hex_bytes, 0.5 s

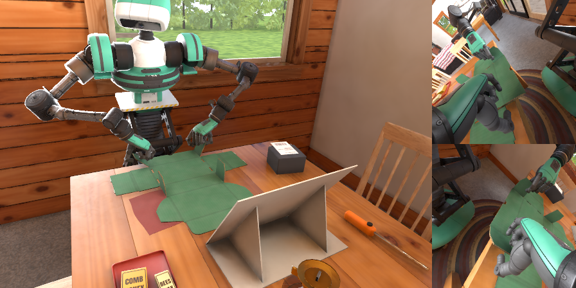R -288 587 1021, -10 99 -6, 89 11 45, 30, tips 16 16 107, 16 78 107, 6 44 75, -10 41 66, -22 39 59. L -52 569 1142, -4 100 -2, 89 5 46, 30, tips 16 -16 107, 16 -79 108, 6 -44 74, -10 -40 66, -21 -39 60. Base. Camera 607, 2 44 90, 100 -4 0

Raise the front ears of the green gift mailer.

7FF9656D05E57F7809B0380080080080080080080080080080080080080080080080661B779AA2806817AEC800800800800800800800800800800800800800800800800800800
